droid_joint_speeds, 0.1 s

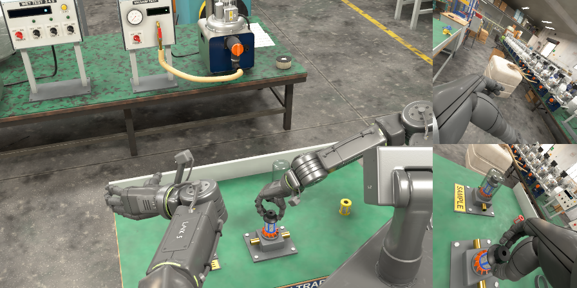R joints 119 57 -125 127 63 -52 64, 479 -179 122, -2 -1 -100, 96 28 -2, 34, tips 12 16 104, 20 62 105, 5 63 105, -8 34 53, -18 33 49. L joints -9 132 40 130 65 -66 172, 505 209 446, 84 -42 -34, -42 -90 8, 81, tips 13 10 103, 18 -89 104, 3 -89 105, -11 -90 102, -24 -88 86. Torso joints 670. Base. Camera -161 595 1058, 61 -55 -57, -69 -72 -3

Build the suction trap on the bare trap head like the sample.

[-0.35, 0.08, 0.37, -0.61, 2.17, 0.18, -3.59, 0.58, 0.000, 0.000, 0.000, 0.000, 0.000, 0.000, 0.000, 0.000, 0.000, 0.000, 0.000, 0.000, 0.000, 0.000, 0.000, -0.01, 0.01, 0.00, -0.01, 0.00, 0.00, 0.01, 0.00, 0.000, 0.000, 0.000, 0.000, 0.000, 0.000, 0.000, 0.000, 0.000, 0.000, 0.000, 0.000, 0.000, 0.000, 0.000, 0.001, 0.000, 0.000, 0.00]
